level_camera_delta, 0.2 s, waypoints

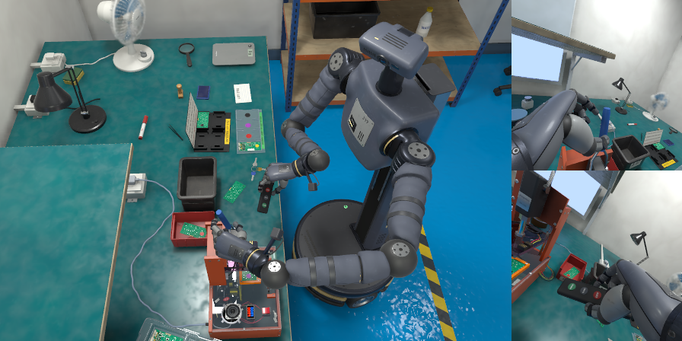R 35 1323 879, -37 92 -8, -93 -37 3, 20, tips 16 23 124, 16 69 125, 6 45 63, -10 43 56, -22 42 51. L -89 1107 624, -20 48 85, 94 34 3, 27, tips 15 -17 124, 15 -76 125, 7 -43 74, -10 -40 66, -22 -39 60. Base. Camera 1542, 0 81 59, 100 0 0

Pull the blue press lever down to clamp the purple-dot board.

R500500500500500500485t503526493i503475492m500500500r500500500l500500500 L497507522500500503501t500500500i500500500m500500500r500500499l500500500 B500500500
